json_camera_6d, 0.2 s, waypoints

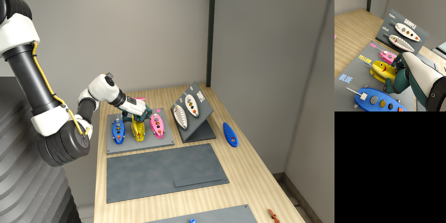R -119 38 1088, 1 74 67, 99 -12 12, 24, tips 16 20 107, 16 73 108, 7 44 66, -10 42 59, -21 41 53. Base. Camera 646, -4 -85 -53
{"arm": {"position": [-0.119, 0.038, 1.088], "rotation": [-0.170, -0.664, 0.728, 0.985, -0.122, 0.119], "gripper": 0.024, "thumb": [0.016, 0.020, 0.107], "index": [0.016, 0.073, 0.108], "middle": [0.007, 0.044, 0.066], "ring": [-0.010, 0.042, 0.059], "little": [-0.021, 0.041, 0.053]}, "base": [0.000, 0.000, 0.000]}

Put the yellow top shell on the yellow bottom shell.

{"arm": {"position": [-0.119, 0.049, 1.094], "rotation": [-0.177, -0.658, 0.732, 0.984, -0.128, 0.124], "gripper": 0.021, "thumb": [0.016, 0.022, 0.106], "index": [0.017, 0.070, 0.107], "middle": [0.007, 0.044, 0.065], "ring": [-0.010, 0.042, 0.058], "little": [-0.021, 0.041, 0.053]}, "base": [0.000, 0.000, 0.000]}
